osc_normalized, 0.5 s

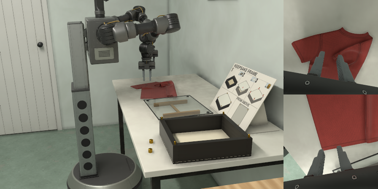R 332 -75 126, -1 0 -100, 98 -22 -1, 30. L 435 229 150, 0 0 -100, 98 -22 0, 30. Base. Camera -115 -2042 639, 19 94 -29, 98 -21 -4

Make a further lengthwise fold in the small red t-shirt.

[-0.122, -0.046, -0.210, 0.000, 0.000, 0.000, 0.45, -0.450, -0.095, -0.179, 0.000, -0.006, -0.012, 0.51, 0.000, 0.000, 0.000]
